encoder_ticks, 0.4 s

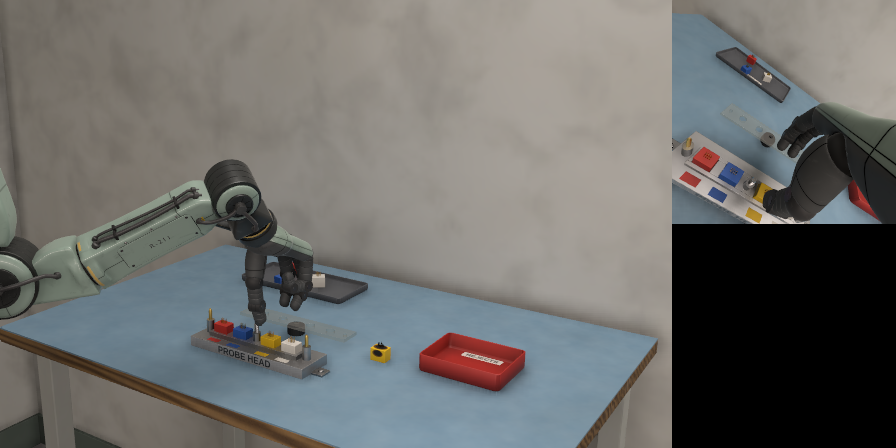R joints 64 6 110 27 -88 -39, 385 -380 85, 3 2 -100, 95 -32 2, 60, tips 19 17 148, 31 95 150, 9 96 150, -14 48 79. Torso joints 681. Camera -851 -826 592, 93 26 -27, 27 -96 0
2780,2118,3297,2360,1045,1607,60,19,17,148,31,95,150,9,96,150,-14,48,79,681

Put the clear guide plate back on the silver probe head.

2674,2184,3216,2297,1093,1677,91,19,0,148,31,112,150,9,112,150,-14,49,79,681
